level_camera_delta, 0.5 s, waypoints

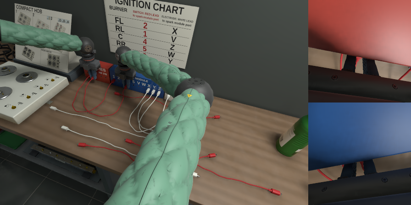R -129 611 776, 1 100 1, 95 0 -32, 14. L -348 610 850, 1 100 1, 95 0 -32, 14. Base. Camera 663, 5 69 72, 100 -7 0

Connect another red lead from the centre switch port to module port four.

R502499504500500500486 L501501503500500500486 B500500500
